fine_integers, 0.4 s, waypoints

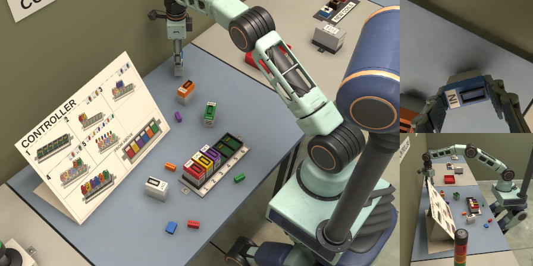R 680 -121 78, 0 -1 -100, 65 -76 1, 57. Base. Camera -149 742 1167, 40 -47 -79, -76 -65 0
67968,-12143,7798,29371,10942,-26,5670,0,0,0

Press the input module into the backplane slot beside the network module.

63456,-8266,14270,30985,4793,-6,4755,-5,1,0
